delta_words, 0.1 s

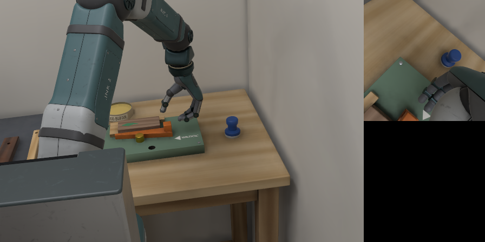R -73 610 1157, -57 82 3, 82 57 11, 40, tips 15 13 125, 21 71 124, 4 64 121. Base. Camera 700, -4 48 88, 100 9 0

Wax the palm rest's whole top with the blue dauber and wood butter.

R right 48 up 21 away 2 tipaway 13 cw 1 tipright 6 open 13t500500500i500510501m500517504 B500500499
